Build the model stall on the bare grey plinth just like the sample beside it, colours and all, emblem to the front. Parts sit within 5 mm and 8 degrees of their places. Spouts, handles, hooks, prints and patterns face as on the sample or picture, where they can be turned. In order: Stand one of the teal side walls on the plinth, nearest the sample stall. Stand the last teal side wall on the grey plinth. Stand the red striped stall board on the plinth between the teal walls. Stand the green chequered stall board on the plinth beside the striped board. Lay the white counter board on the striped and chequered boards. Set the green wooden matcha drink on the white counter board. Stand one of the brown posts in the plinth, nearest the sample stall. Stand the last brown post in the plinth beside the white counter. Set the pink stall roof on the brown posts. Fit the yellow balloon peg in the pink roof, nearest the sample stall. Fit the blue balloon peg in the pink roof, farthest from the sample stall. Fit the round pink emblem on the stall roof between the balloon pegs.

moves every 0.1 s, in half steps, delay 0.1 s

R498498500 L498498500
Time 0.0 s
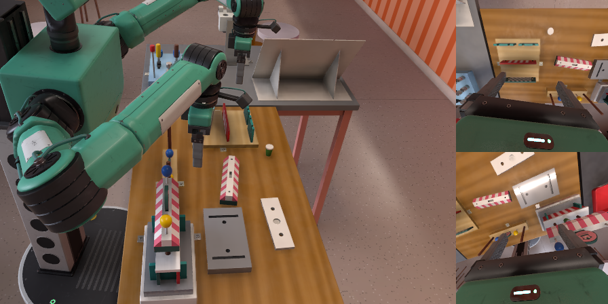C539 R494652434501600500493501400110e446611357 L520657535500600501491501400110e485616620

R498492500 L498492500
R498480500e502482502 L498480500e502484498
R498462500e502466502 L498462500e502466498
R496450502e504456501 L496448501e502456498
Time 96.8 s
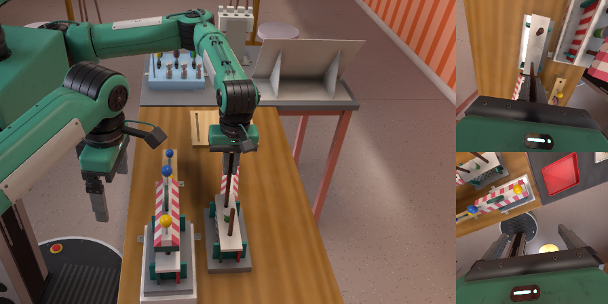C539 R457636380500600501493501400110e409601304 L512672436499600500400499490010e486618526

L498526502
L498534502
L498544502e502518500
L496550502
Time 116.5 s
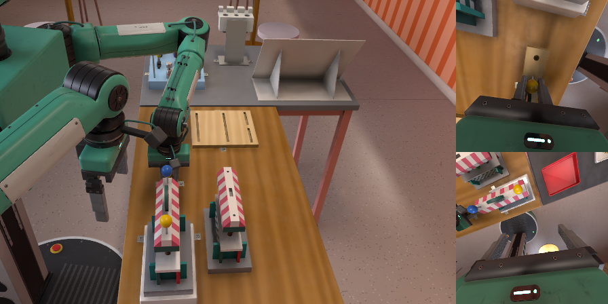C539 R457636380500600501493501400110e409601304 L471709463499600501401499490022e481636553

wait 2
L498494502
L498484502
L498464502
L500444500e498468502
L503422494e499452496
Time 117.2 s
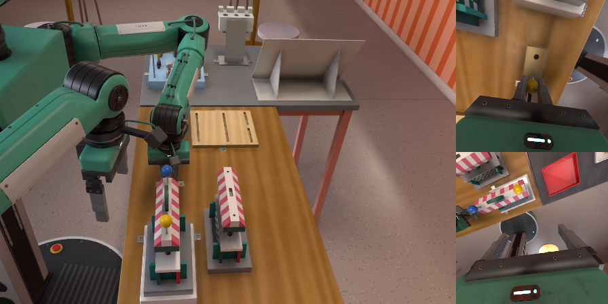C539 R457636380500600501493501400110e409601304 L471706463499600501401500490022e481634554

L510406483e501444492
L522402467e505448477
L534406453e509454461
L546418438e513458444
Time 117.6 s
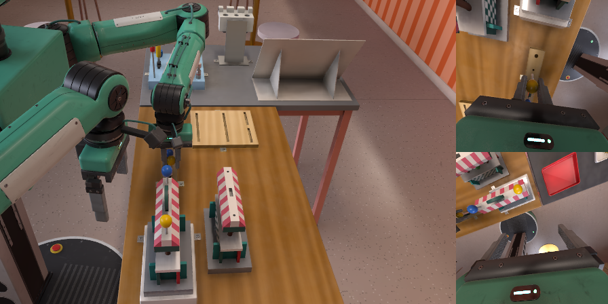C539 R457636380500600500493501400110e409601304 L474688459500600501401500490022e481623551

L555432428
L560444420
L564452417
L564456417
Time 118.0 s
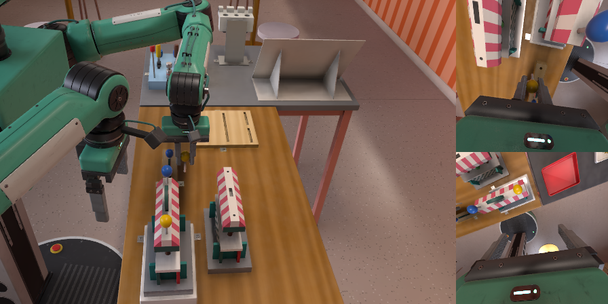C539 R457636380500600500493501400110e409601304 L485673444499600501401499490022e484615537

L564456419498500498500
L564456417e500482407
L564458417e495482402
L564466417e491490398
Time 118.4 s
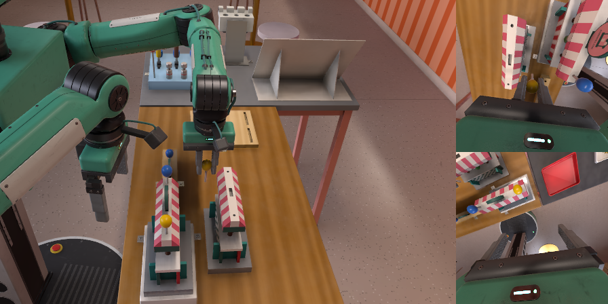C539 R457636380500600500493500400110e409601304 L499663426498600501401498490022e485612518

L562478421
L552506437
L537530457
L520536479
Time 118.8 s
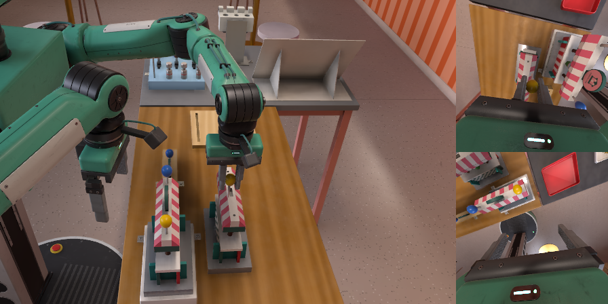C539 R457636379501600501493501400110e409601304 L512660409498600501401498490022e483612498

L505530495
L500518502
L499510504
hold
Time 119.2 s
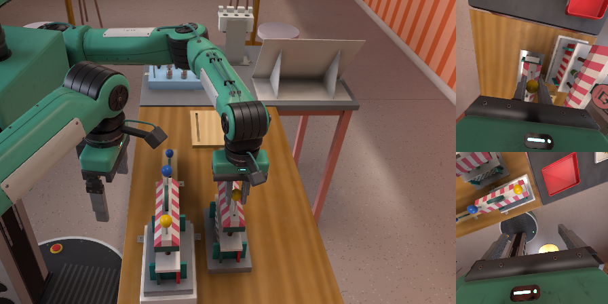C539 R457636380500600500493501400110e409601304 L514666406499600501401499490022e483616494

hold
hold
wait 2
L498500502
L500504502
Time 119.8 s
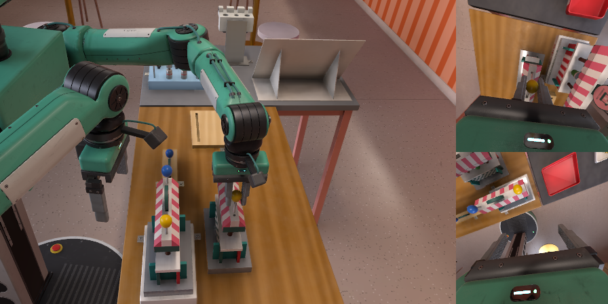C539 R457636380500600501493501400110e409601304 L515667406499600501401499490022e483616494

L500506502
L498506502
L498504502
L498504502
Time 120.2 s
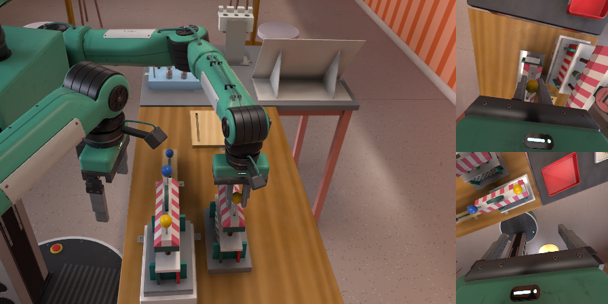C539 R457636380500600501493501400110e409601304 L515668406499600501401499490022e483617494

L498504502
L496506502
L498508502
L498508502
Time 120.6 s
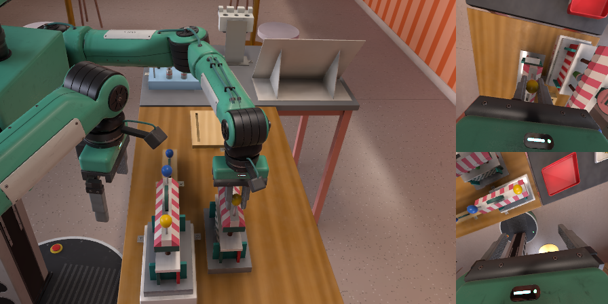C539 R457636380500600501493501400110e409601304 L515670406499600501401499490022e484618494

L498510502
L496512502
L496512502e499502496
L498510502
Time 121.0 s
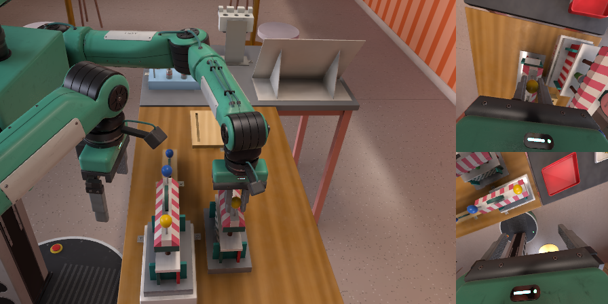C539 R457636380501600501493501400110e409601304 L515672406499600501401499490022e484619494

L498510502
L498512502
hold
hold
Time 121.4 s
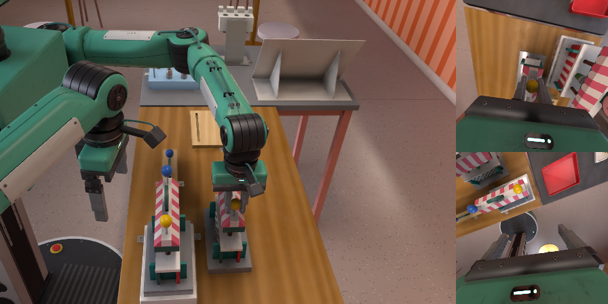C539 R457636380501600501493501400110e409601304 L515673406500600500401500490022e484619494

L498508502
L498502502500500500515
hold
hold
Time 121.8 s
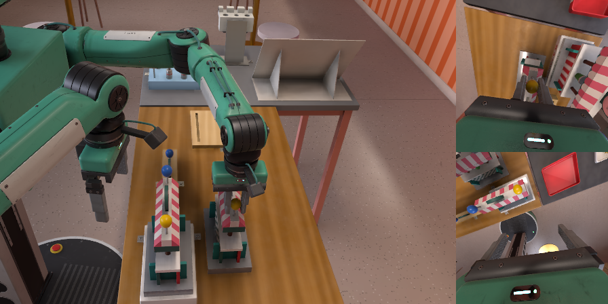C539 R457637380500600501493501400110e409601304 L515673406499600500401499490035e484619494

hold
hold
hold
hold
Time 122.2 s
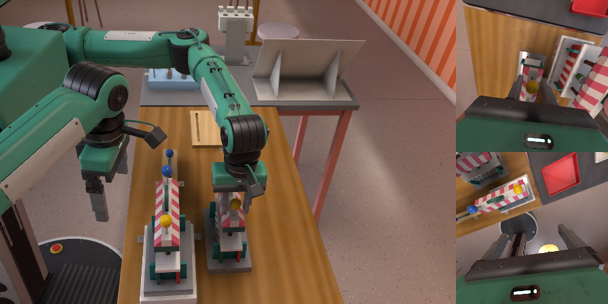C539 R457636380501600501493501400110e409601304 L515673406499600500401499490037e484619494

L498492502
L498486502
L498470502
L497456504
L493444509
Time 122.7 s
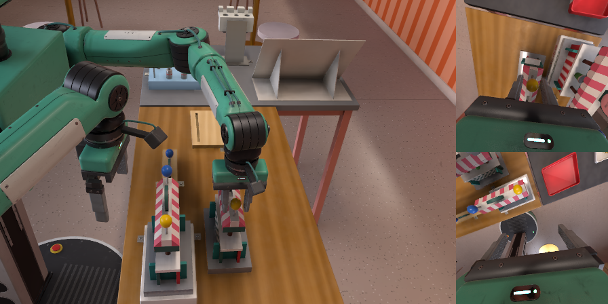C539 R457636380500600501493501400110e409601304 L515671406499600500401499490037e484618494

L486444520
L474462548e504474550
L459486574
L451506591
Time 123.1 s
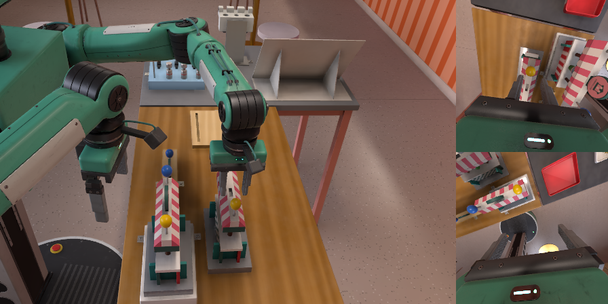C539 R457636379500600501493501400110e409601304 L512661410500600500401500490037e484612499

L446518594
L446524594e503508598
L446526594e497508599
L446526596e492510596
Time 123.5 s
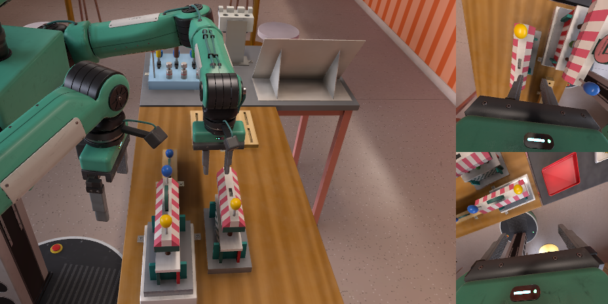C539 R457636380500600501493501400110e409601304 L502664429500600500401500490037e485612521

L444526598
L444526598
L446526596
L446528594
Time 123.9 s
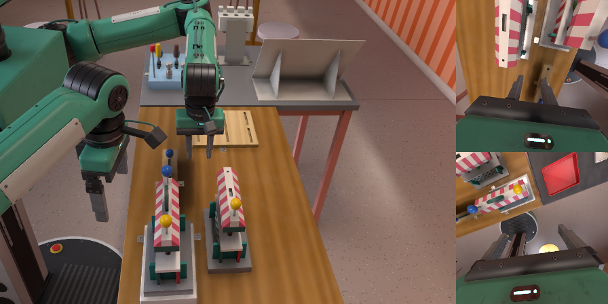C539 R457636380500600501493501400110e409601304 L491669449500600500401500490037e482614542

L446528594e468514593
L446528596e461512592
L448528595500500502503
L449536591
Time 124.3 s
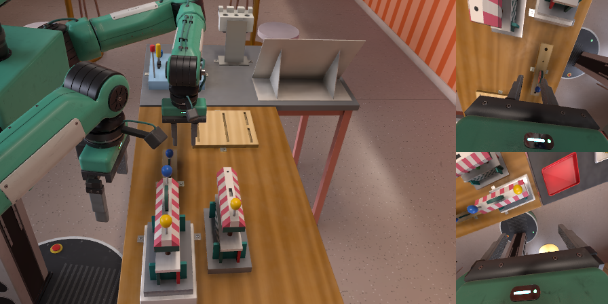C539 R457636380500600501493501400110e409601304 L480675469500600500401500490037e476617562

L452546585
L459560572
L469570554
L480566533
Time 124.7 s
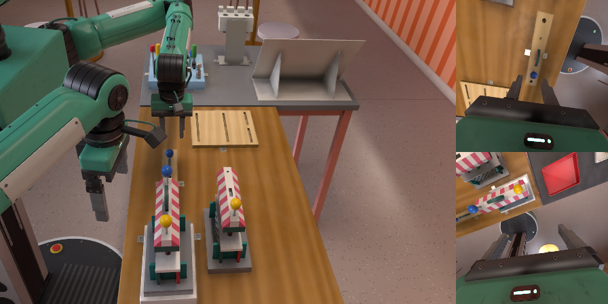C539 R457636380501600501493501400110e409601304 L471685486500600500401500490040e466624579

L490554515502500500500e495522509
L497534504
L498516500
hold
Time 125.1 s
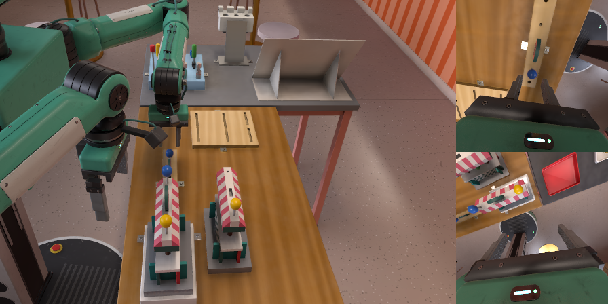C539 R457636380500600500493501400110e409601304 L468696491499600500401499490040e463630583

L498500500
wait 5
L500498498
hold
hold
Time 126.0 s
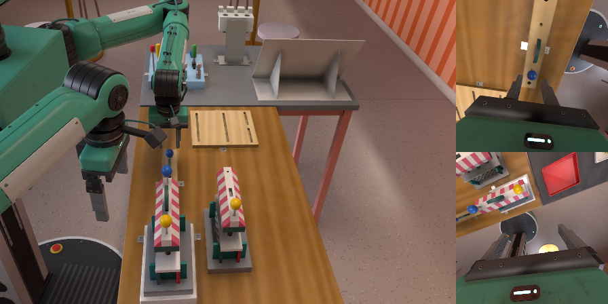C539 R457636380500600500493501400110e409601304 L469697490499600501401499490040e464630583

hold
L498506502
L498512502
L498526500
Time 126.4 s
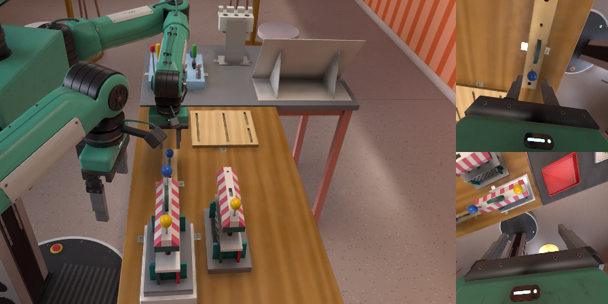C539 R457636380501600500493501400110e409601304 L469698490499600501401499490040e464631582

L498536500
L498542500
L498540500
L498530500
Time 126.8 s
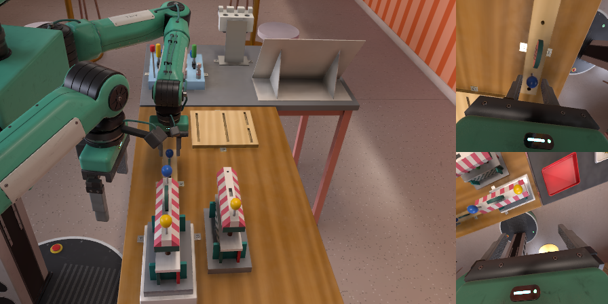C539 R457636380500600500493501400110e409601304 L469706490499600501401499490040e464635582

L498518500
hold
hold
L498498502500500500460
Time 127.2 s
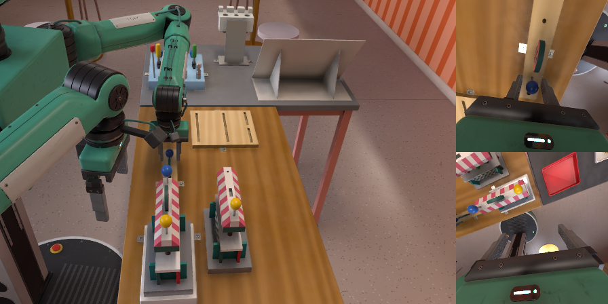C539 R457636380500600500493501400110e409601304 L469709490499600500401499490040e464637582

hold
hold
hold
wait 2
L498492500
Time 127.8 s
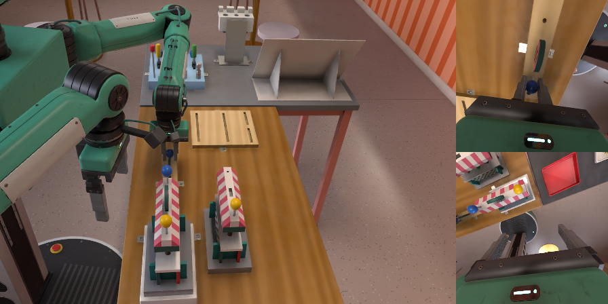C539 R457636380500600500493501400110e409601304 L469709490499600500401499490022e464637582

L498484500
L498464500
L500444498e500466498
L509422489
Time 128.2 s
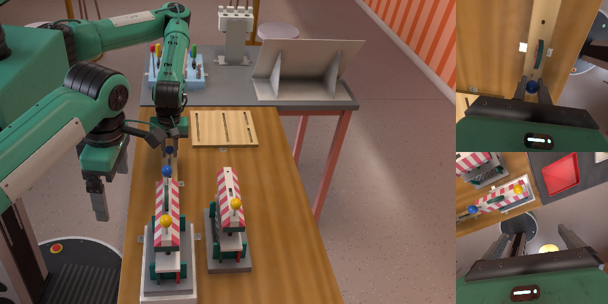C539 R457636380500600500493501400110e409601304 L469704490499600500401499490022e464636582

L517408478
L531406462
L546412448
L558426436e540458434
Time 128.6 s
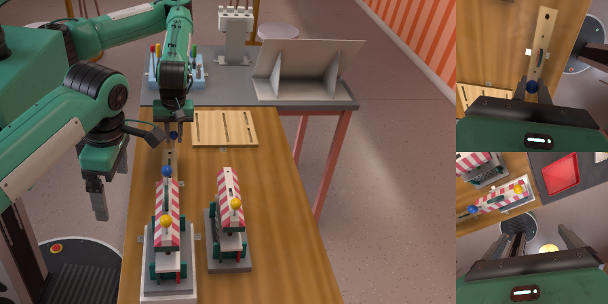C539 R457636380501600500493500400110e409601304 L474686484499600501401499490022e467626578

L563438427e541462428
L567446423
L569450423
L571450424
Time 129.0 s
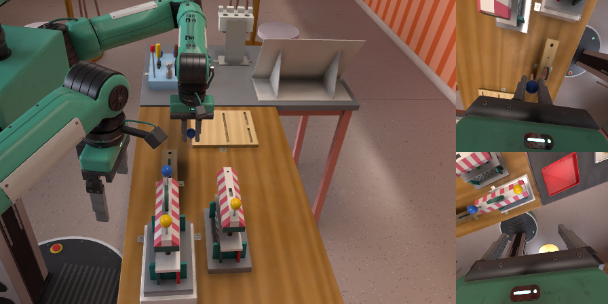C539 R457636380500600500493500400110e409601304 L488673469499600501401499490022e475618563

L569450425
L569456425e525478412
L567464425e521480411
L558484436
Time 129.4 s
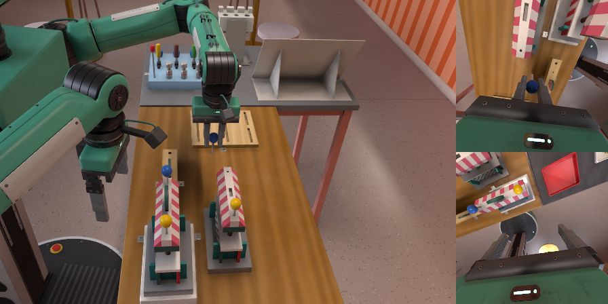C539 R457636380501600500493500400110e409601304 L503663452498600501401499490022e482613545

L546504450
L529520472
L509524493
L501518504
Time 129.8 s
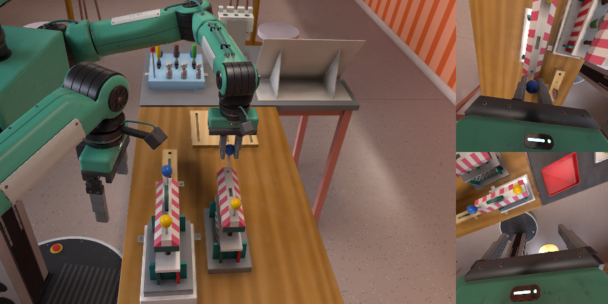C539 R457637379500600501493501400110e409601304 L511665442499600501401499490022e484613532

L499510504
hold
hold
hold
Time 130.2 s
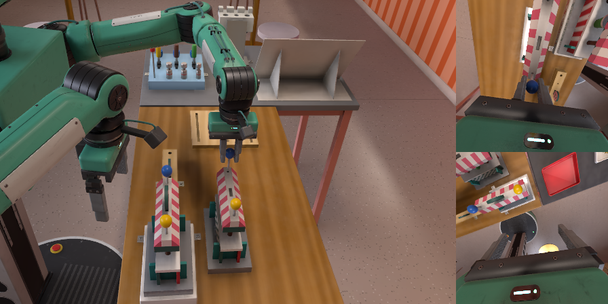C539 R457636380501600501493501400110e409601304 L511667442499600501401499490022e485615532

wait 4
L497498504
hold
hold
hold
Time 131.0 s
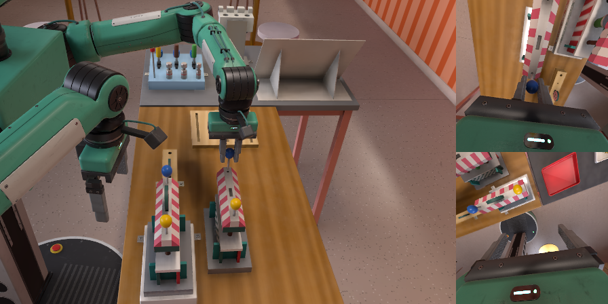C539 R457636380500600501493501400110e409601304 L511667443499600501401499490022e485615532

hold
L498500502
L498504502
L498506502
L498506502
L498504502
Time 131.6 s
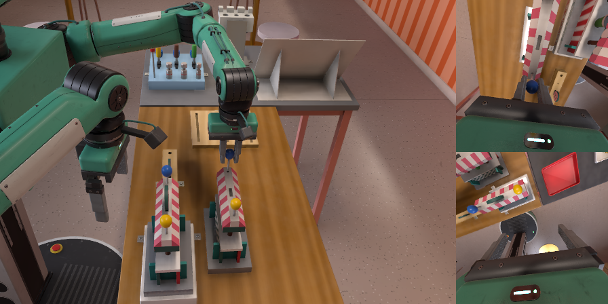C539 R457636380500600501493501400110e409601304 L511668443499600501401499490022e485616532

L498504502
L498506502
L498508502
L498508502
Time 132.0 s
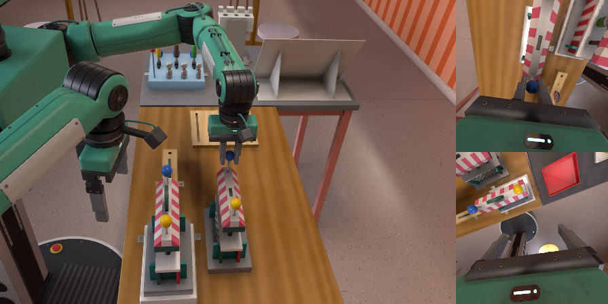C539 R457636380500600501493501400110e409601304 L511669443499600501401499490022e485616532

L498510502
L498510502
L499512504
L499512504
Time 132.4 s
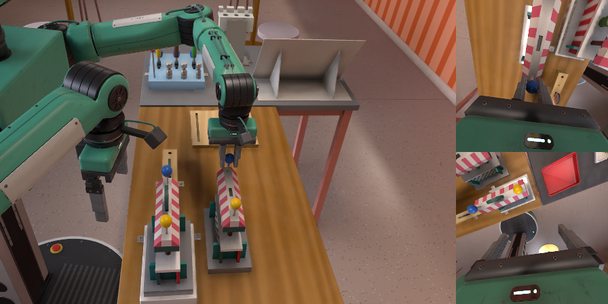C539 R457636380501600501493501400110e409601304 L511671443499600501401499490022e485618532

L496510502
L496510502
L498512502
L498512500
